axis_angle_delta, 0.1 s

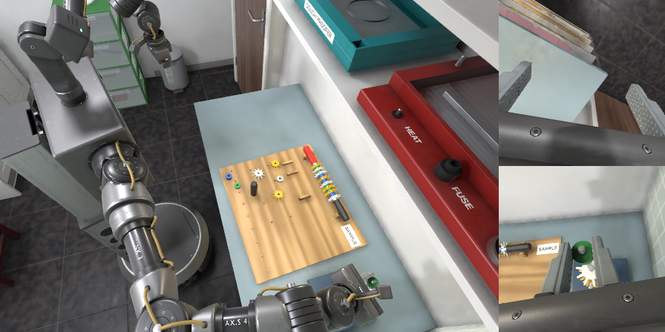R 474 -786 307, 80 -10 -59, -13 -99 -1, 23. L 350 190 334, 0 0 -100, 0 100 0, 110. Base. Camera 144 -731 1017, 30 46 -83, 84 -54 1

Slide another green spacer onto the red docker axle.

right position: 0.1 0.0 -1.1; rotation: 0.07 1.00 0.00 2.5; gripper: 0.1
left position: 0.0 0.0 0.0
base: 0.0 0.0 0.0
